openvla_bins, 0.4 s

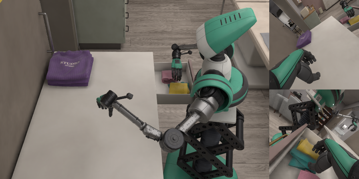R 318 -85 2190, -1 93 37, -1 37 -93, 42, tips 15 18 124, 21 75 126, 4 75 125, -12 75 122, -27 77 109. L -131 109 1544, -2 72 70, 27 67 -69, 40, tips 15 -19 124, 21 -74 125, 4 -75 125, -12 -75 121, -27 -76 110. Base. Camera 2139, 1 -74 -67

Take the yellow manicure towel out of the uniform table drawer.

128 123 131 149 129 127 106 128 128 128 128 128 128 128 128 128 128 128 128 128 128 128 128 128 128 128 128 128 107 128 128 128 128 128 128 128 128 128 128 128 128 128 128 128 128 128 128
